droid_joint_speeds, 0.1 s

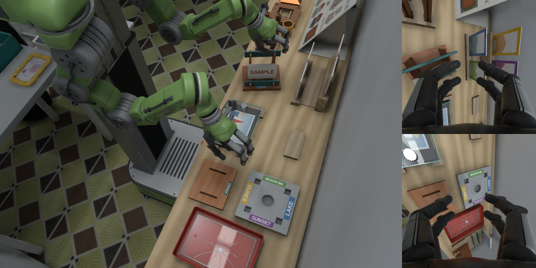R joints -7 -34 59 107 120 134 142, 454 -197 185, 46 -13 -88, 87 -14 47, 60, tips 18 -38 147, 18 38 147, -18 37 147, -18 -38 146. L joints -5 -36 57 109 24 -125 -138, 456 245 192, 50 28 -82, 86 -5 50, 32, tips 19 24 147, 18 -24 147, -18 -24 146, -18 24 146. Torso joints 700. Base. Camera 596 -561 986, -28 42 -86, 92 39 -11

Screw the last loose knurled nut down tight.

[0.12, 0.05, -0.18, 0.15, 0.23, -0.36, 0.04, 0.52, 0.000, 0.000, 0.000, 0.000, 0.000, 0.000, 0.000, 0.000, 0.000, 0.000, 0.000, 0.000, 0.00, 0.01, 0.03, -0.02, 0.02, -0.03, 0.01, 0.75, 0.000, 0.000, 0.000, 0.000, 0.000, 0.000, 0.000, 0.000, 0.000, 0.000, 0.000, 0.000, -0.008, 0.000, 0.000, 0.00]
